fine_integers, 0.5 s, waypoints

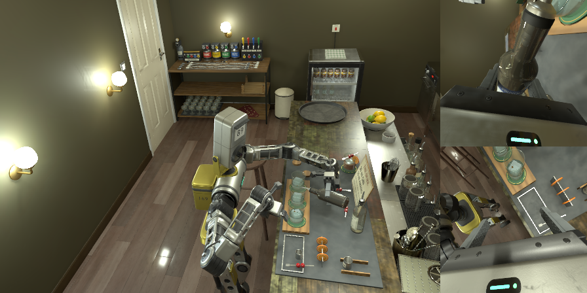R 276 -232 223, 18 46 -87, 94 -35 0, 110. L 513 -29 150, -12 -97 -21, 20 19 -96, 54. Base. Camera 361 -1300 1249, -22 82 -54, 98 20 -8
27647,-23242,22254,-22890,-15832,-6097,11000,51334,-2930,14983,3608,23966,-19514,5356,0,0,0

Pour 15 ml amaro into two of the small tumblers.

27586,-23184,22239,-22985,-15757,-6119,11000,49842,-2058,19559,6106,19979,-19331,4329,1,2,3
